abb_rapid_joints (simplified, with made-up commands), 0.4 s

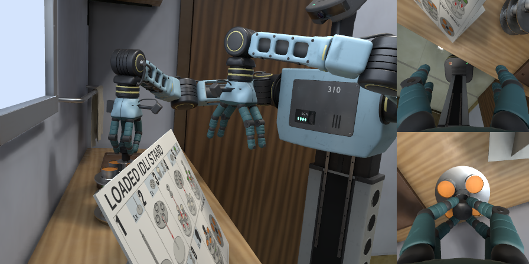R joints 78 40 -60 72 -106 108 168, 570 -286 186, 0 0 -100, 78 62 0, 12, tips 19 -14 129, 19 14 130, -19 12 130, -19 -13 129. L joints 104 6 -85 87 -76 97 -8, 408 -58 246, 0 0 -100, 0 -100 0, 112, tips 19 66 131, 19 -66 131, -19 -66 131, -19 66 131. Torso joints 667. Base. Camera 1002 455 386, -67 -72 -17, -74 67 7
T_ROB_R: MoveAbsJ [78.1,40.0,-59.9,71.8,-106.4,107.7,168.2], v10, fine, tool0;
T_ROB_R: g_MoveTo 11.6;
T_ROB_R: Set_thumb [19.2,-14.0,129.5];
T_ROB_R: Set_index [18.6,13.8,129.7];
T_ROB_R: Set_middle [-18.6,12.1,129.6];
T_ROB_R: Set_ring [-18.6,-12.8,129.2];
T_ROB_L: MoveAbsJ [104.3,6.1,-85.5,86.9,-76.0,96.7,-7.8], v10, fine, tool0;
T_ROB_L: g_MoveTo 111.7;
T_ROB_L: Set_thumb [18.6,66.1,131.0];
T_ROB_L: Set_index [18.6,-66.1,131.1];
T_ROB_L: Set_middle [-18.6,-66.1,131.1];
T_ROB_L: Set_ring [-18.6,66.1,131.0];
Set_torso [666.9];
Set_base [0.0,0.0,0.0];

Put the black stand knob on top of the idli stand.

T_ROB_R: MoveAbsJ [77.9,40.0,-60.0,72.0,-106.4,107.6,168.2], v10, fine, tool0;
T_ROB_R: g_MoveTo 19.3;
T_ROB_R: Set_thumb [19.4,-18.6,129.8];
T_ROB_R: Set_index [18.6,18.6,130.0];
T_ROB_R: Set_middle [-18.6,16.8,129.8];
T_ROB_R: Set_ring [-18.6,-17.4,129.6];
T_ROB_L: MoveAbsJ [104.3,6.1,-85.5,86.9,-76.0,96.7,-7.9], v10, fine, tool0;
Set_base [0.0,0.2,0.0];
